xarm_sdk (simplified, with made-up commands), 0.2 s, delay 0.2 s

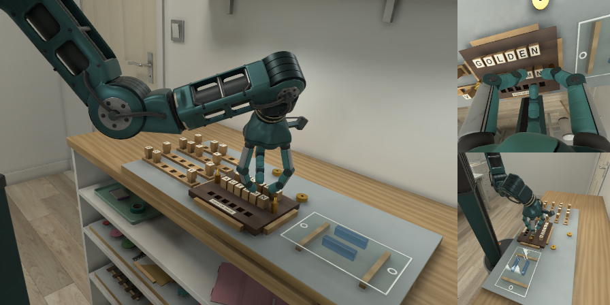R 221 -436 91, 2 0 -100, -98 -19 -2, 28, tips 0 -22 152, 21 12 152, -18 11 153. Base. Camera -396 -437 402, 92 11 -37, 14 -99 6
arm.set_servo_cartesian([221.0, -436.2, 90.6, -179.0, -0.4, -78.8])
arm.set_gripper_position(162)
arm.move_thumb(0.0, -21.7, 152.4)
arm.move_index(20.8, 12.0, 152.2)
arm.move_middle(-18.5, 10.7, 152.5)
base.move(0.0, 0.0, 0.0)

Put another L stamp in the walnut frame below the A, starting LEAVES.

arm.set_servo_cartesian([279.0, -368.5, 102.4, -180.6, -1.9, -82.8])
arm.set_gripper_position(140)
arm.move_thumb(0.0, -20.7, 152.4)
arm.move_index(18.8, 10.8, 152.4)
arm.move_middle(-17.5, 10.4, 152.0)
